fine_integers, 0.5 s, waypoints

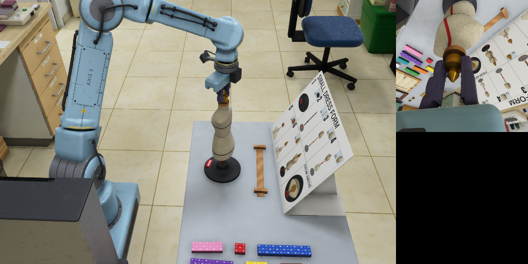R 344 -374 323, 0 1 -100, 84 -54 0, 22. Base. Camera -571 -374 971, 75 7 -66, 7 -100 -3
34370,-37448,32270,-27527,-15031,-115,2207,0,0,0

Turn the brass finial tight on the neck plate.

33297,-38033,32057,-31299,504,-16,0,1,4,0
